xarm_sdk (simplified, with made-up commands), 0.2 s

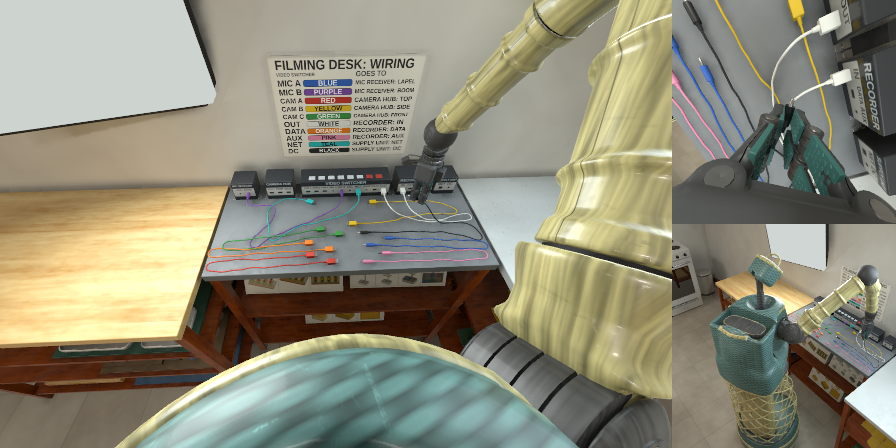R 605 -554 99, 1 1 -100, 51 -86 -1, 11. Base. Head -24 49. Camera 122 -34 702, 60 -26 -75, -40 -91 0
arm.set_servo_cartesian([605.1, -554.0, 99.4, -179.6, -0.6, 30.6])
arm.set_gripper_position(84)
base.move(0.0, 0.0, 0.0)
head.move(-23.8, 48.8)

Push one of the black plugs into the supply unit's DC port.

arm.set_servo_cartesian([604.6, -613.4, 100.0, -180.2, -0.7, 12.6])
arm.set_gripper_position(3)
